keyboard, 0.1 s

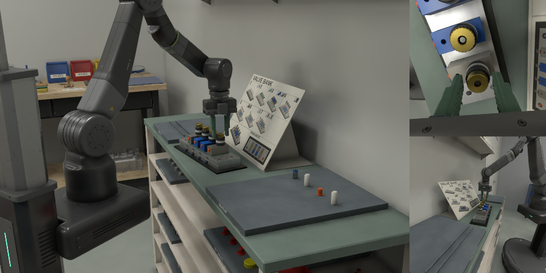R 42 437 1552, 0 100 0, 97 0 26, 36. Base. Camera 548, -1 28 96, 100 3 0

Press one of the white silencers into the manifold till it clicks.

> d2 r13 s3 q1
